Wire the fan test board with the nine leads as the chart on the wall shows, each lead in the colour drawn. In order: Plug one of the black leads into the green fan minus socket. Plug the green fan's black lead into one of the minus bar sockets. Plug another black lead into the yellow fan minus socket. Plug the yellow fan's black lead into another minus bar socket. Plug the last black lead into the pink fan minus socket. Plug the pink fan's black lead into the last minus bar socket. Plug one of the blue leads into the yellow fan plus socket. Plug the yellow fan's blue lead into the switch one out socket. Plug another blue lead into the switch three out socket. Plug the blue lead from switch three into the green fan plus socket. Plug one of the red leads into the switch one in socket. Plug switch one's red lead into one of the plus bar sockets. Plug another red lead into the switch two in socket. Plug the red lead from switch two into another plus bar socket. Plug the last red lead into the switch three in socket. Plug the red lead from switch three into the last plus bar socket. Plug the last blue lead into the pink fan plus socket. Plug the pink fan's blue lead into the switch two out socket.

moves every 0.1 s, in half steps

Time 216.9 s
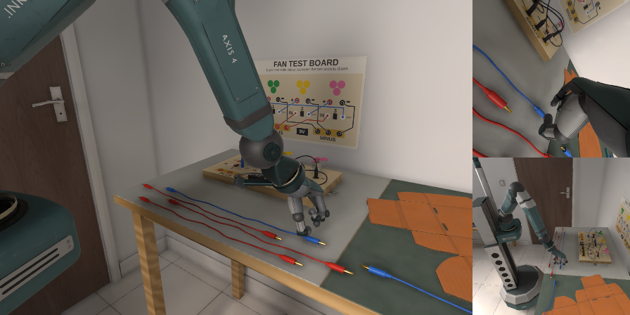C518 R540584381522595479569500572011t517529607i517565608m507544574e472456351

R500522500t500503499i500497499m499500500
R498522500t501509497i501492497m500500498
R498520500t500500501i500499501m500500501
R500518500t501505498i501494498m500500498
R500514500t500495502i499505502m500500502
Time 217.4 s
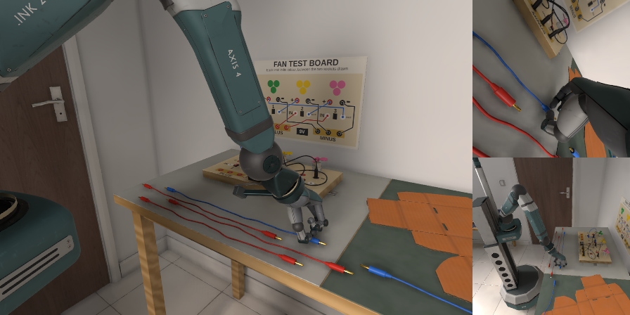C518 R540589381522595479569500572000t518536605i519558606m507544573e475459352

R500512500i499505502
Rt500494503i499506503
Rt500497501i500502501
Ri500501501
hold
Rt500505500i500495500
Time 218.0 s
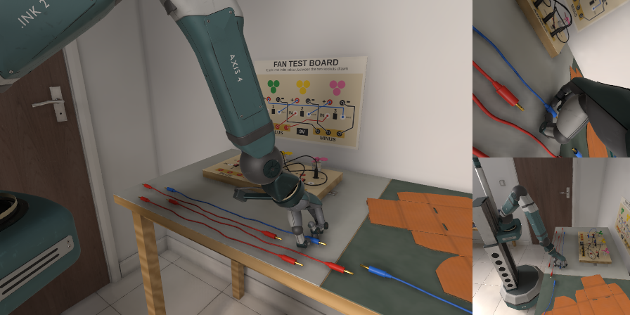C518 R540591381522595479569500572007t518531606i518563608m507544574e476460353

hold
hold
Ri501495500
Rt500499499i500498499
Rt500504496i501494496m500500498
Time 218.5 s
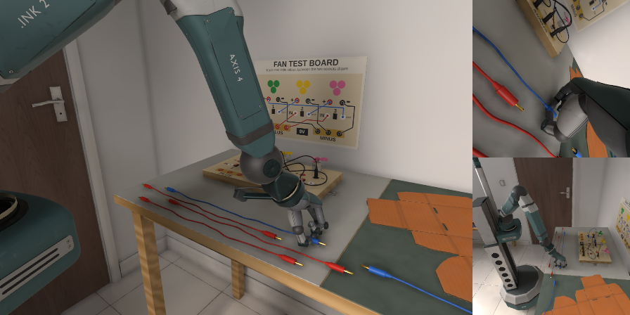C518 R540591381522595479569500572001t518535607i519557608m507544574e476460353

Rt501510493i502490493m500500497
Rt501512493i502489493m500500497
Rt501510496i502489495m500500497
R500494500t500506498i501493497m500500497
R500486500t501504500i501495498m500500497
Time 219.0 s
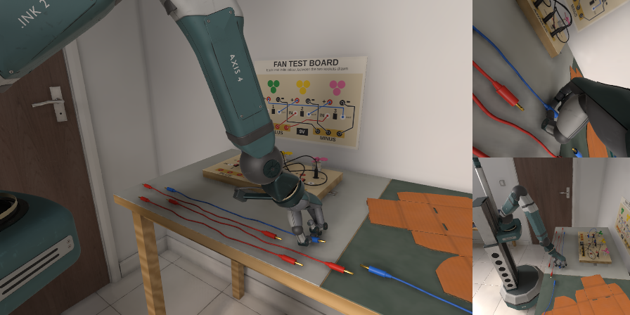C518 R540591381522595479569500572000t518536605i519556607m507544570e476460352

R500478500t501504499m500500497
R498470500m500500497
R500462500m500500497
R500458500
R500472500m500500497
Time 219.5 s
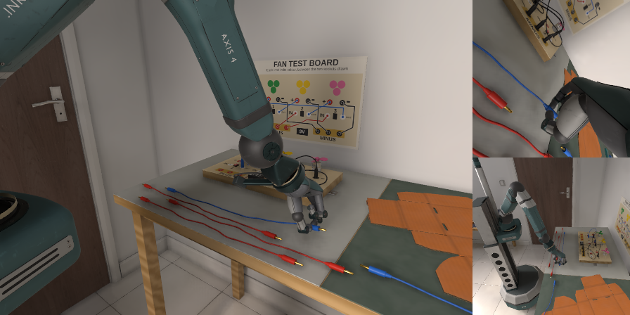C518 R539582381522595479569500572000t518536606i519556608m507544565e471454350

R500488500
hold
Rm500501499
R500498500
R500488500504506500500
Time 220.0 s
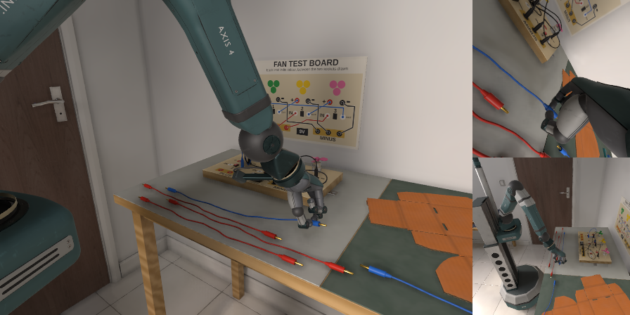C518 R539580381522595479570500572000t518536606i519556608m507545563e470453350

R500472500510512500500
R500452498514518503500
R500434498520522503500
R500426502524526503500
R500428506526528503500
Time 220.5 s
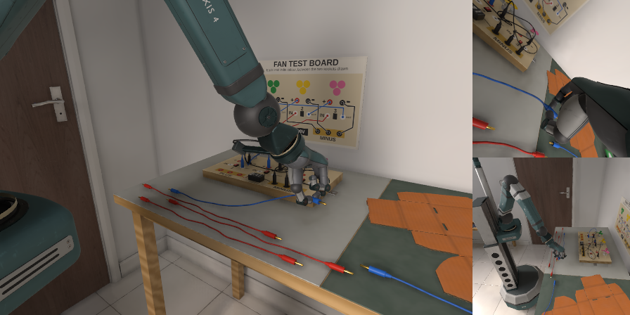C518 R539566381517598492582490556000t518536606i519556608m507545563e462446346

R503436516528526503500
R505448528528524503500
R506464546530522505500
R507478560532520505500
R509490572532518505500i501494496
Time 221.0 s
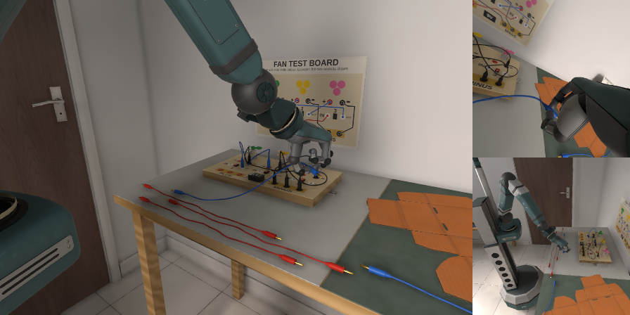C518 R541555393514598516592482534000t518536606i519556608m507545563e456443345

R510498581534516505500t501507497i502492495
R510500585534516507500t501508496i502491494
R508502584534516507500t501509496i502490494
R508502582534516509500t501511495i502489493
R508502582534514509500t501512494i502488492
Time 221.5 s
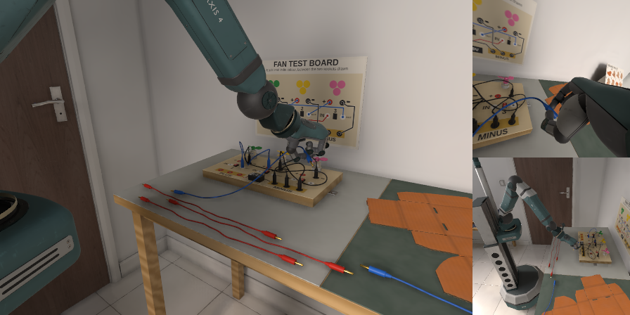C518 R543555413511591540597481516000t518536605i519556607m507545563e461448353

R508502582534514509500
R508502582536514512500t501513494i503487492
R508502582536514512500
R508502580533514513500
R509506578533512513500
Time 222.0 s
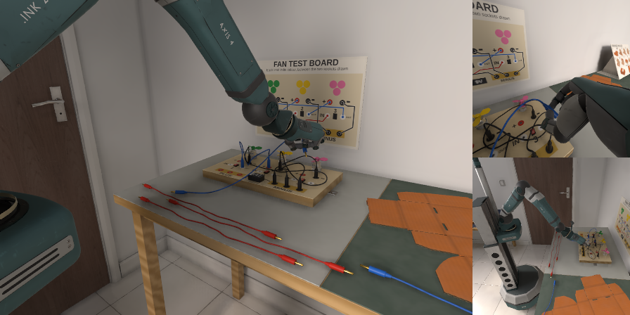C518 R546555438508574567600491498000t518537606i519556608m507545563e465456363

R509514574531512513500
R507542562528510511500
R504568546520506509500
R503584524512504505500
R504582508t501510495
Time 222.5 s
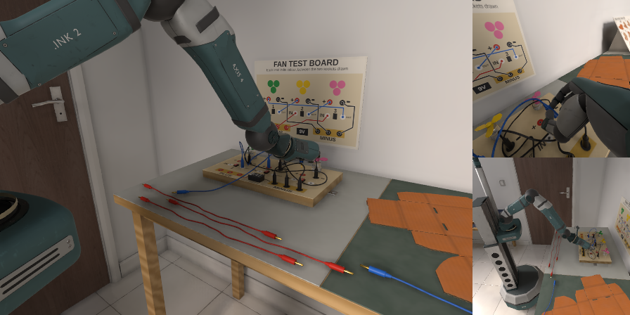C518 R547567451507562578600500491000t518537606i519556608m507545563e471470373

R516562497502502500500t501511494
R530536493500504500500t501509496i502490495
R534516494t500505498i501493497
R530506495500504500500
R520502497t500506497
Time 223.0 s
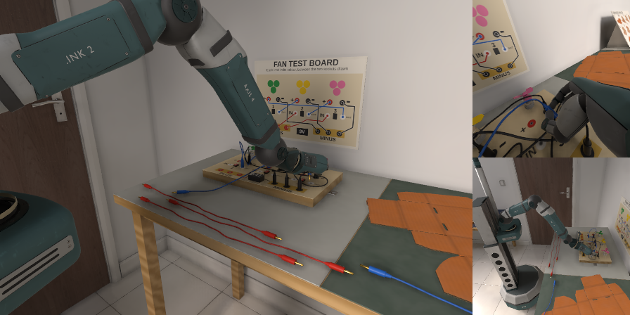C518 R554577450510561578599500487000t518536606i518556608m507545563e476479375

hold
hold
hold
hold
hold
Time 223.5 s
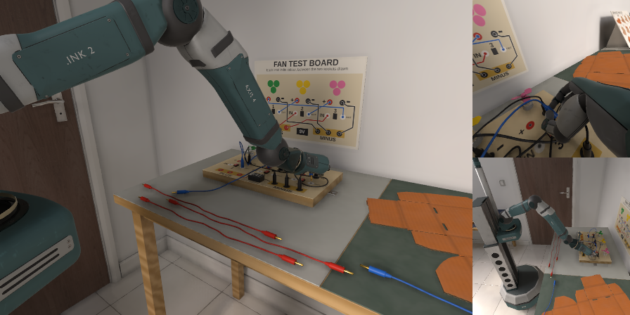C518 R555577450510561578599500487000t518536606i518556608m507545563e477479375

hold
hold
hold
hold
hold
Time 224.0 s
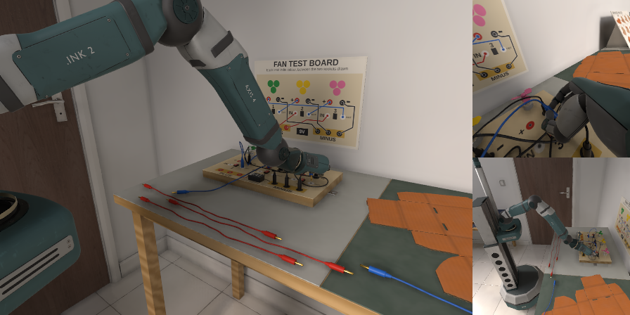C518 R555577450510561578599500487000t518536606i518556608m507545563e477479375

hold
hold
hold
hold
R498506500
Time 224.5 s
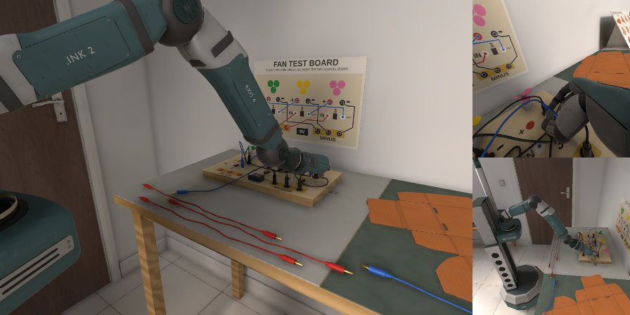C518 R555577450510561578599500487000t518536606i518556608m507545563e477479375

R498510502
R498510502498498500500
R500508500
R500506500
R500506500
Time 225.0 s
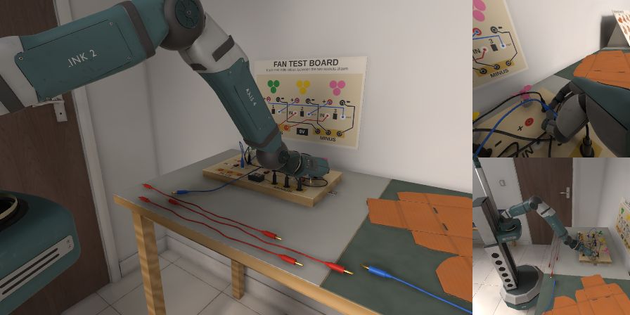C518 R554579450509562578599500488000t518536606i518556608m507545563e477481375

hold
hold
hold
hold
hold
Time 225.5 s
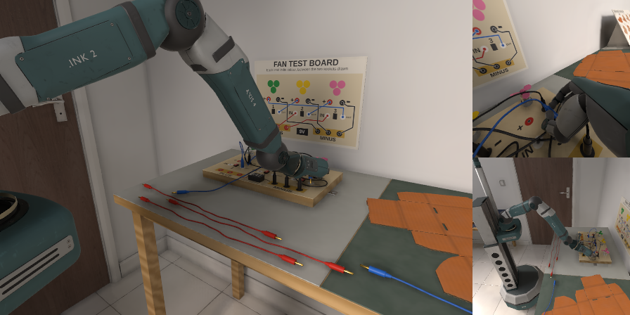C518 R554579450509562578599500488000t518536606i518556608m507545563e477481375

R500500496
R498498492500502500500
R499498488
R499498488t501508496i502491495
R499500488t501510495i502490494
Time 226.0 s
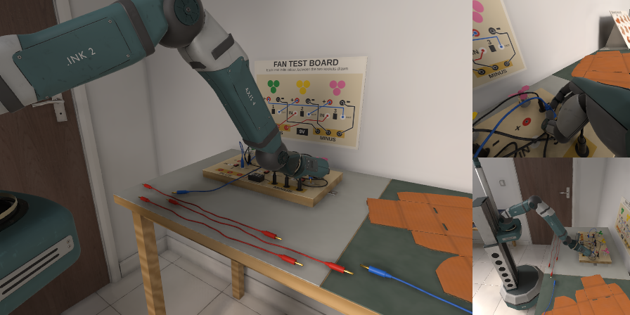C518 R554579448510562578599500487000t518536606i519556609m507545563e477480375

R499502488500502500500t501511494i502488493
R501502488t501513494i502487492
R500502490t501514493i502486491
R500500490t501516492i498487491
R500502490t501516491i500486490
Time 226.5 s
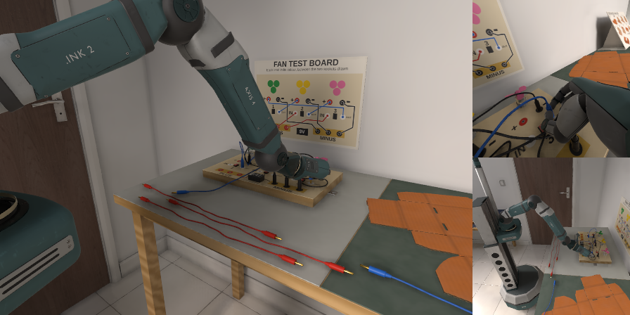C518 R554579446511562578599500486000t518535607i519556609m507545563e477479374

R498506492492498502500
R500506498484494501500
R500508502482492503500
R498508504484492503500
R498508504490494502500
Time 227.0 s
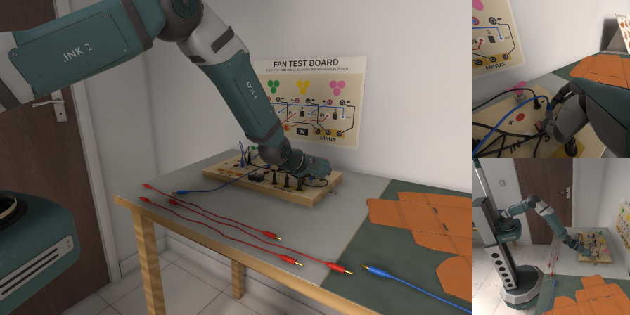C518 R554580445507570571600500491000t519535607i519556609m507545563e477478373

hold
hold
hold
R498508500
hold
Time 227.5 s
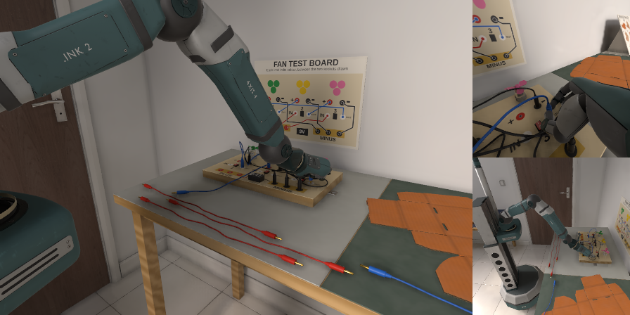C518 R554580445506571570600500492000t519535607i519556609m507545563e477478373

hold
hold
hold
hold
R498508500
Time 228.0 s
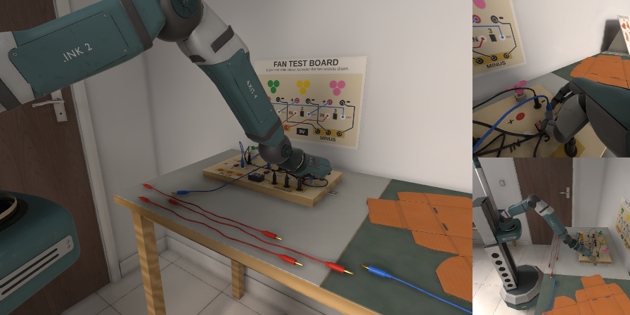C518 R554580445506571570600499492000t519535607i519556609m507545563e477478373

R500506498
R500502498
hold
R500502500500500500500
R500504500
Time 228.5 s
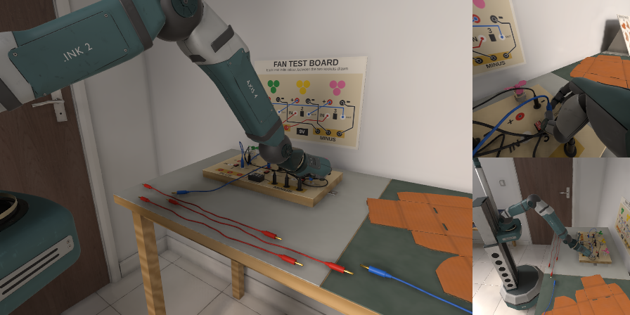C518 R554580445506571570600500492000t519535607i519556609m507545563e477478373

R500506498
R498506496
R498508498
hold
R500510500
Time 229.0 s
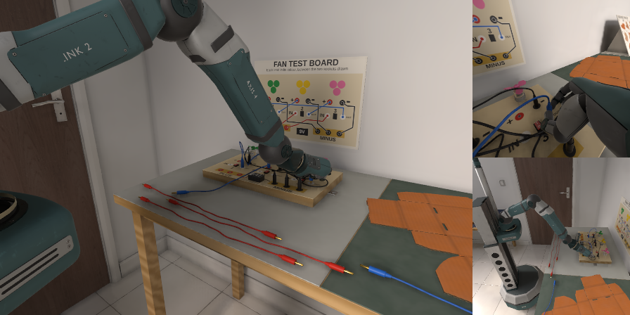C518 R554580445506571570600499492000t519535607i519556609m507545563e477478373

hold
hold
R500504502
hold
hold
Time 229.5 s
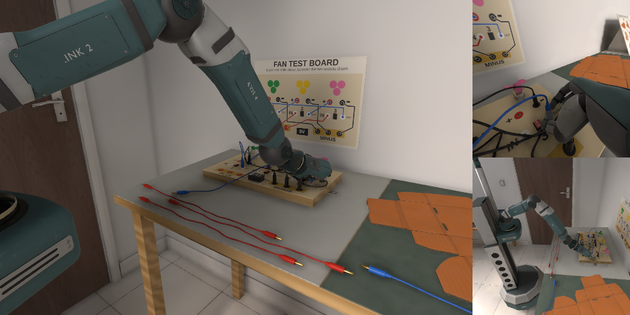C518 R554581445506571570600500492000t518535607i519556609m507545563e477478373

R498502502
R498500502t501514492i503487491m500500501
R500498500t500507496i501495495m500499505
R500496498496498498500t500499499i500504498m500499509
R500494500490494498500t499495501i499507499m499499509
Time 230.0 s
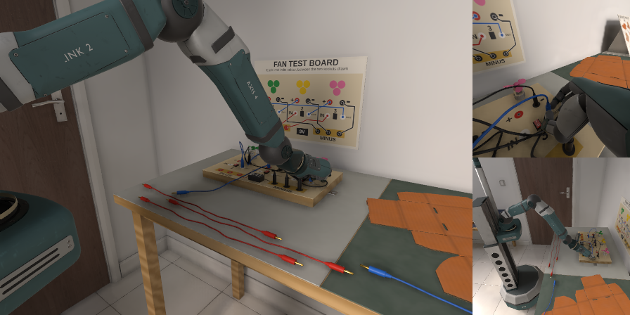C518 R554580444506573568600499493000t518535606i519557607m507543569e477478373

R502490502482488495500t500494501i499508500
R502488502474482495500t500495500i499505501m500500502
R500488502470478495500t500499499m500500502
R500486502470476495500
R500486504470476495500i500499500
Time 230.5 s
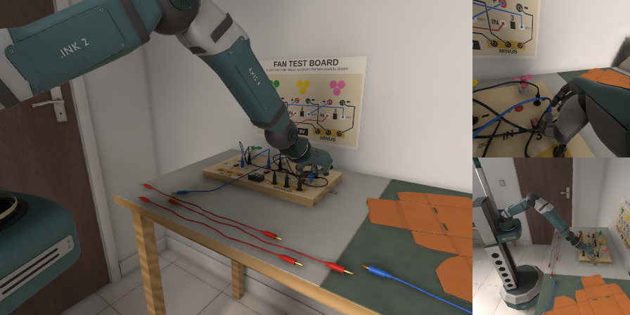C518 R554578444499587550599495511008t518531606i518564608m506543574e476475372

R500488504470474495500
R500490504470474495500
R500494504472474495500
R500496504472472495500
R500498504472472497500
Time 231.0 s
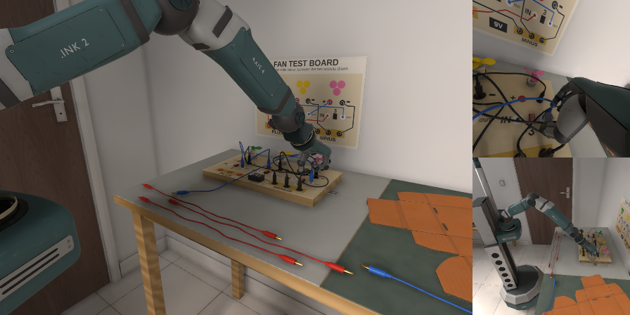C518 R554577444495596527594496534007t518531606i518563608m506543574e476475373

R500498502476476497500
R500500502484482497500
R500500502490488498500
R500500502494494500500
hold
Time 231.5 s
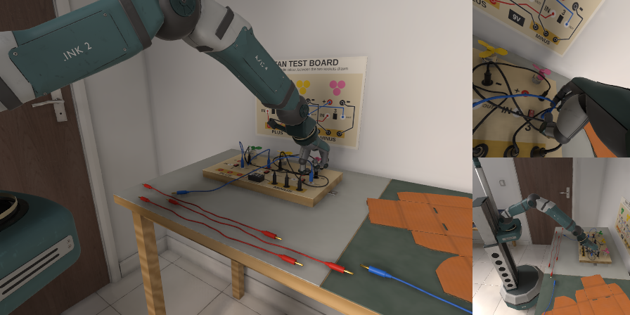C518 R554576444493599512588500548007t518531606i518563608m506543574e476477374

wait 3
Rt500504500i501495500
hold
Rt500504500i501495500
Ri500495500
Rt500502500i500495500
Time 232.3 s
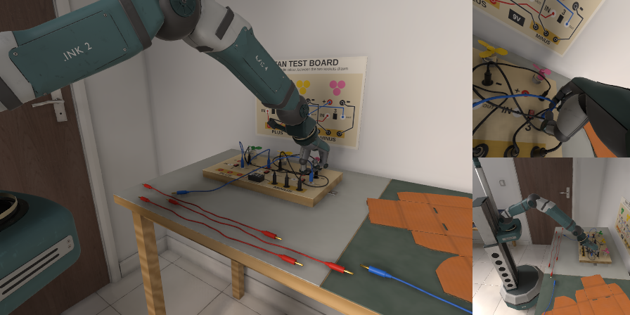C518 R554576444493599512588500548000t518535606i519557608m506543574e476477374

Rt500497500i501495500
Ri501495499
Rt500503498i501495497
Rt501514493i502488491m500500497
Rt503522487i504482485
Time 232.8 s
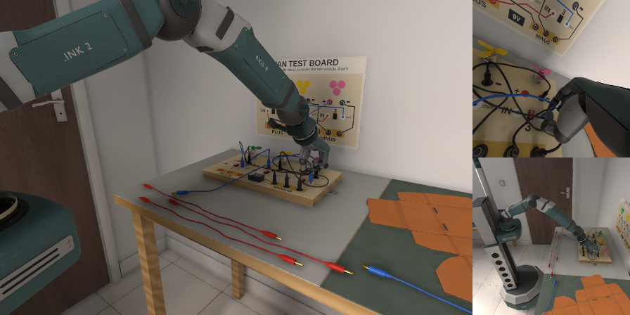C518 R554576444493599512588500548000t518535606i519553608m506543574e476477374

Rt503523485i505479483m500500497
Rt503523485m500500497
Rt503524484i505478482m500500497
R500504498t503522485i505479483m500500497
Rt502519488i504481486m500500497
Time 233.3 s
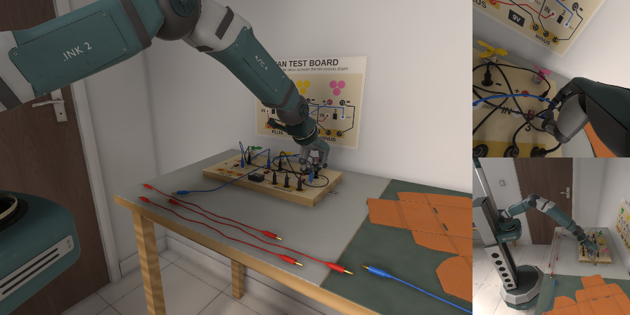C518 R554576444493599512588500548000t518536606i519554609m506543569e476477374

R500508498t502517490i504483488m500500497
R500510500t502519488i504481486m500500497
R498512500t503521486i505479484m500500497
R498514500t503523484i505478482
R498516500t504524484i506477481m500501498
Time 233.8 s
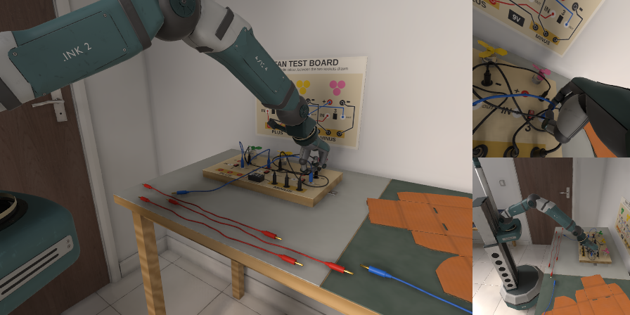C518 R554577444494599513588499548000t518536606i519554609m506543564e476477374

R498518500
R498520500m500501499
R498522498
R498524498
R498526498
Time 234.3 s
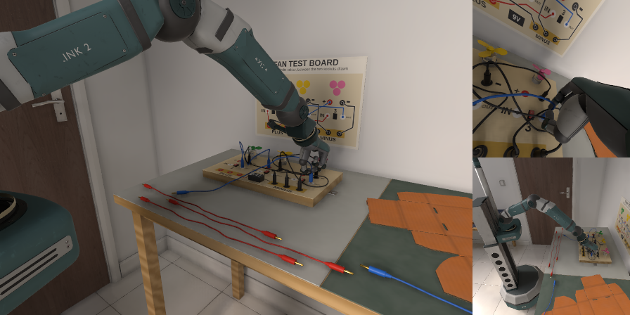C518 R554577444494599513588499548000t518536606i519554609m506545563e476478374

R498528500
R498530498
R498532498
R498528498
R496530498
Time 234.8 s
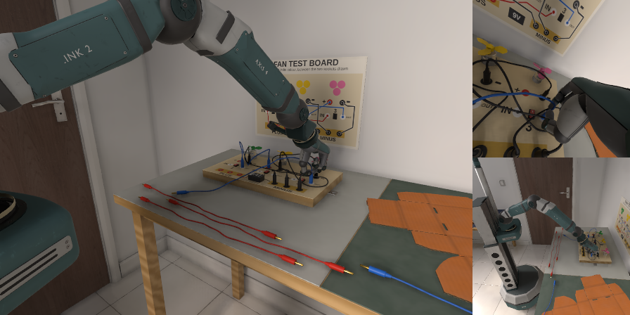C518 R554578444494599513588499548000t518536606i519554608m506545563e477479374

R496532498
hold
R496532500
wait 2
R498514500498500500500t503522487i505479484m500500501
R498500500500500500500t501511495i502491492m500498503
R500498500t500498500i500506498m500499506
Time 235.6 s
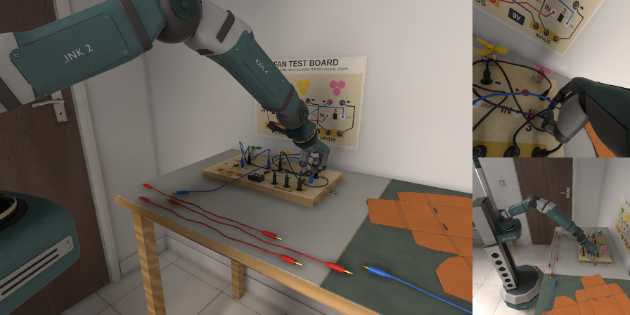C518 R554578444494599513588499548000t518537606i520554609m506544564e476478374

Rt499492500i499511499m500498508
R502498500t499490501i496513500m500499507
R502492496i497508501m500501506
R507478486500502500500t500497500i499502500
R509460480
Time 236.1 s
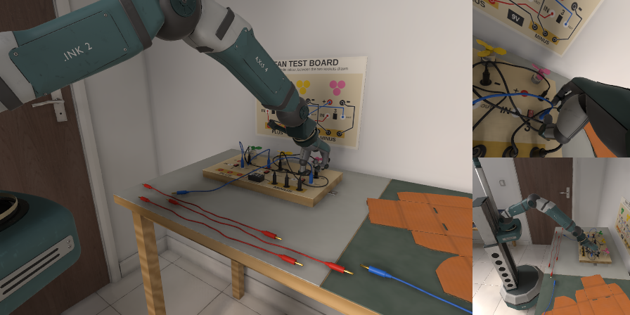C518 R554577444494599513588499547012t517528607i518566607m506543573e476477373

R501442476500502500500t500501500
R485428475498500500500
R453430486498492498500
R422442499496486496500
R402464506494480496500
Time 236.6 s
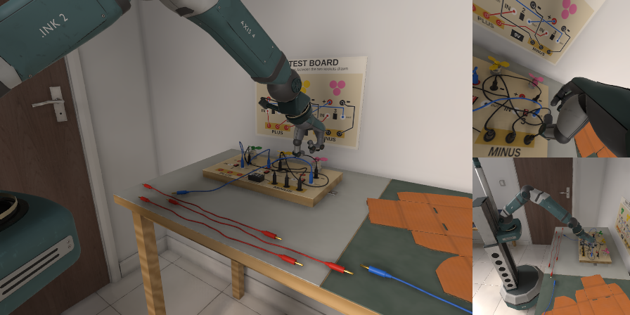C518 R546560439496599512586497551011t517528606i518565607m506544574e468462368

R395482509492476496500
R391496511492474496500
R387502513492474496500
R387506513492472496500
R387506513492470496500
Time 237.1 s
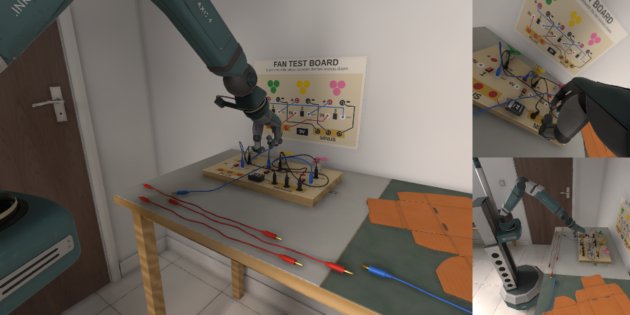C518 R521558441499600506574497567011t517528606i518565607m506544574e454450366

R387508513492470494500
R387508513492470494500
R387508511492468494500
R387506513494468494500
R385506513494468494500
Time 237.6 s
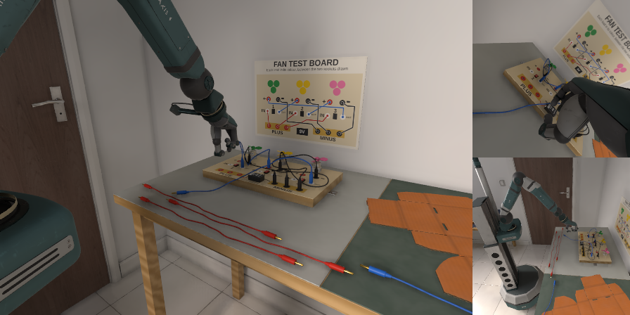C518 R490560443505600499549498587011t517528606i518565607m506544574e443445365

R385508513494466494500
R389516513494466494500
R397528512496468494500
R417552510496476496500
R442572507498482498500
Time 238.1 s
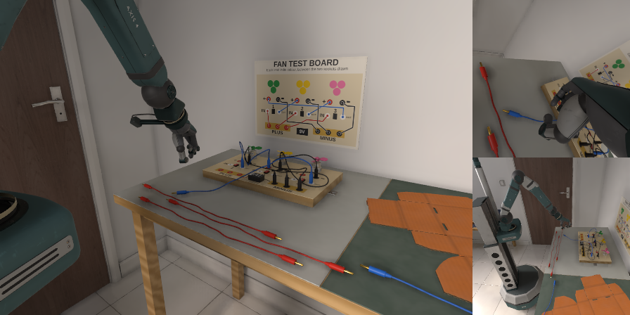C518 R465566446512599497523500597011t517528606i518565607m506544574e435444369

R466582504
R484578501500496500500
R494558500
R498538500
R500518500
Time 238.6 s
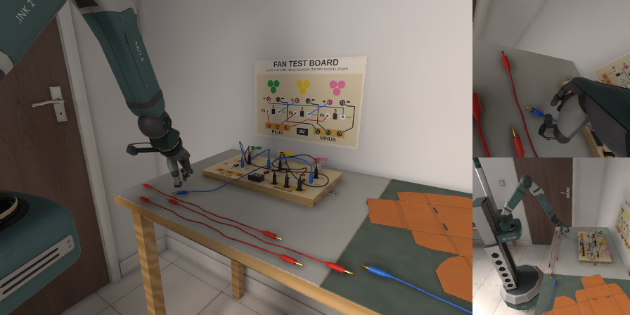C518 R460582446513599497519500598011t517528606i518565607m506544574e437453380

R500506502
hold
hold
hold
R500516498t500502499i500498499
R500532498t501507497i501493497m500500498
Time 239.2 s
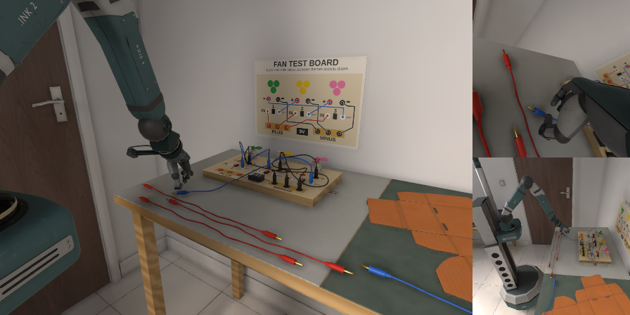C518 R460585446513599498519500598011t517529606i518565607m506544574e438454381

R500534500t500503499i500497499m500500499
R500524502t501508497i501492497m500500497
R500514500t500500501i500500501m500500501
R500510498t500497502i500503502
Ri499505503
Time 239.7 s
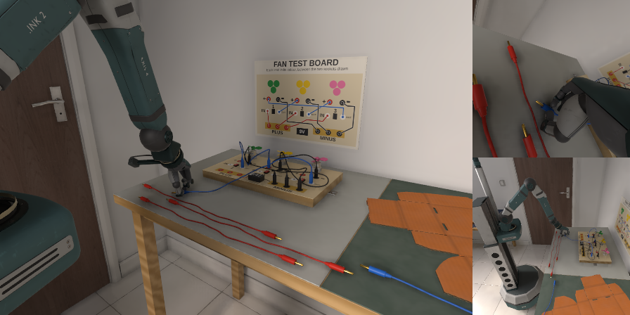C518 R460591446513599498519500598002t518535605i519559605m506544573e439458385

R500502500i499503502
hold
hold
hold
Rt500505500i501496501
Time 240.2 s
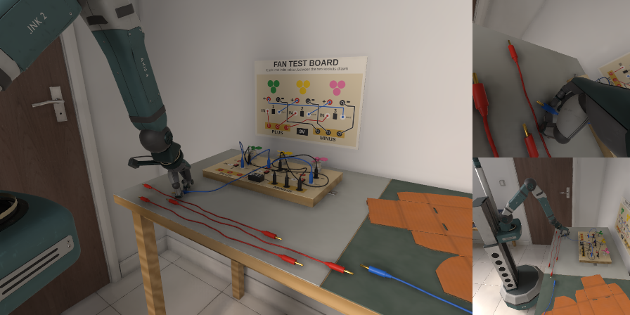C518 R460591446513599498519500598007t518531607i518563608m506544574e439458385

Ri501495500
hold
Ri500495500
Rt500499499i500498499
Rt501504496i501493496m500500498
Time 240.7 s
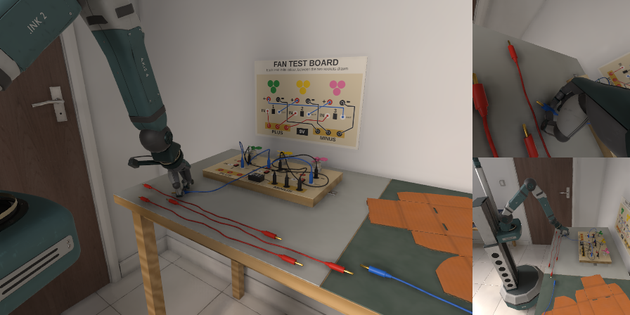C518 R460591446513599498519500598001t518535607i518558608m506544574e439458385

Rt501510493i502490493m500500497
Rt501512493i502489493m500500497
Rt501512495i503488494m500500497
R500494500m500500497
R500488500m500500497
